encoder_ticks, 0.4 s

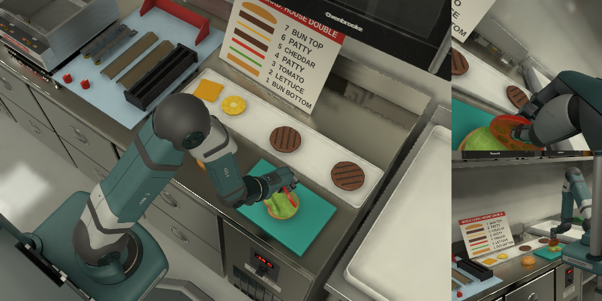R joints 25 34 138 -49 0, 509 -189 97, 31 -14 -94, 85 -39 34, 3, tips 15 35 126, 22 53 126, 4 53 127. Torso joints 735. Base. Camera -46 -446 1207, 42 35 -84, 61 -79 -3
2329,2436,3613,1493,2049,3,15,35,126,22,53,126,4,53,127,735,0,0,2048

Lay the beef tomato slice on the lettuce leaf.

2328,2526,3664,1283,2048,0,15,45,123,21,47,124,4,50,125,735,0,0,2048
